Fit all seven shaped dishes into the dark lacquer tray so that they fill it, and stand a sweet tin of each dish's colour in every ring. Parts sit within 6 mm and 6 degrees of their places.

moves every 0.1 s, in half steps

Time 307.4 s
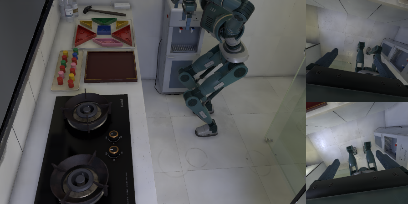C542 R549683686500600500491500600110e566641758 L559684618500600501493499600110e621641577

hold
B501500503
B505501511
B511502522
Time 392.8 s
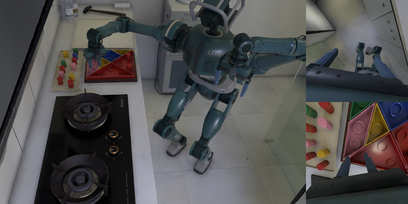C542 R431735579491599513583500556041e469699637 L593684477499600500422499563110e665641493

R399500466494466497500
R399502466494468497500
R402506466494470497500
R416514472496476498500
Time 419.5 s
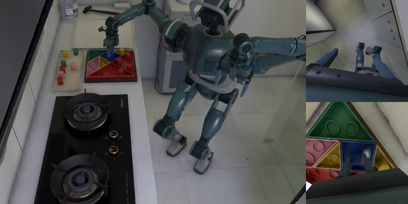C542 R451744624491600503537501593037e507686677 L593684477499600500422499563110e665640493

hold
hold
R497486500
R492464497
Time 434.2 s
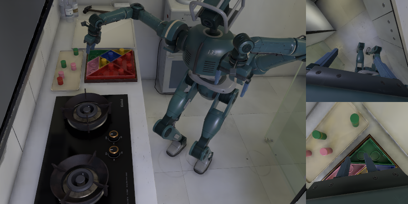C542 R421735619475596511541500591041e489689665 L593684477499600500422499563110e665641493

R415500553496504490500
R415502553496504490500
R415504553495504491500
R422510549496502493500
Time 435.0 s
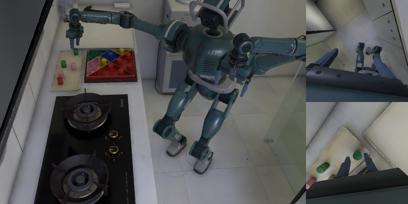C542 R394740636486599506545501589041e475696648 L593684477499600500422499563110e665641493

hold
hold
R499514501
R499528501
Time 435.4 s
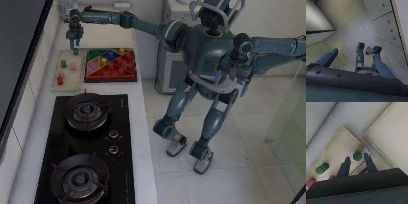C542 R394741636486599507545501589041e475697648 L593684477499600500422499563110e665641493

R501536501
R500534500
R500522500
hold
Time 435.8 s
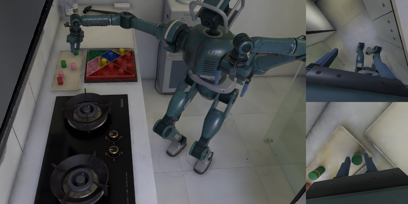C542 R394747636486599507545500589041e475697649 L593684477499600500422499563110e665641493

hold
R500498500500500500485
hold
hold
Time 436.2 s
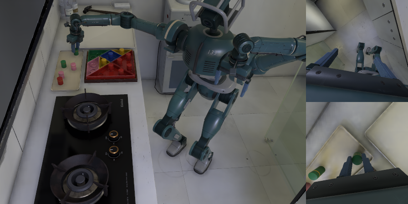C542 R394747636486599507545500589029e476697649 L593684477499600500422499563110e665641493

hold
R500496500
R500476500
R506454497
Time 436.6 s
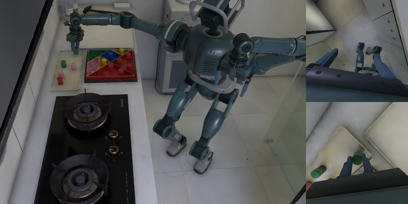C542 R394744636486599507545501589029e475697649 L593684477499600500422499563110e665641493

R534444495
R568450493
R595468492e565470579
R608488489e573472577
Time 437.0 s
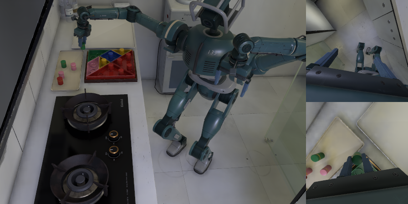C542 R410735635485599507545500589029e484692660 L593684477499600500422499563110e665641493

R611502489e572480567
R605506488
R588510491
R562512493
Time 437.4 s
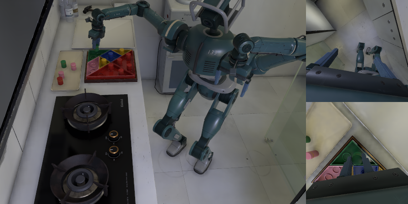C542 R429736633485599507545500589029e498688672 L593684477499600500422499563110e665641493

R533510497
R510504499499500499500
hold
hold
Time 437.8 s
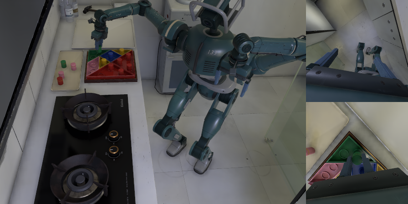C542 R432737632486599506545501589029e500687673 L593684477499600500422499563110e665641493

R499512501
R499524501
R499528501
R500522500
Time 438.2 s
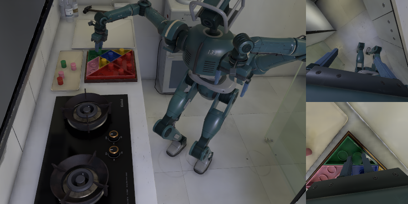C542 R432741633486599506545501589029e500687673 L593684477499600500422499563110e665641493

R501518499
R500516500
hold
hold
hold
